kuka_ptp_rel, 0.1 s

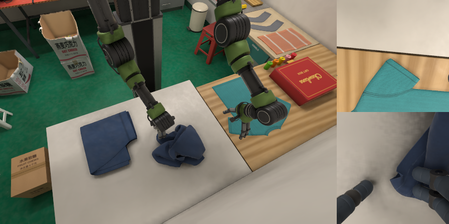R joints -15 12 55 11 -101 18, 428 -113 20, 7 -1 -100, 99 -8 7, 45, tips 0 -32 145, 12 31 146, -12 30 147. L joints 0 39 36 0 -115 0, 600 221 164, 0 0 -100, -100 0 0, 126, tips 0 75 145, 12 -74 147, -12 -74 147. Torso joints 816. Base. Camera 753 -257 865, -43 25 -87, 43 90 5

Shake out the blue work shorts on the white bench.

R: PTP_REL {A1 0.02, A2 0.21, A3 -0.51, A4 -0.02, A5 0.27, A6 -0.07}
L: PTP_REL {A1 0.00, A2 0.13, A3 -0.27, A4 0.00, A5 0.12, A6 0.00}
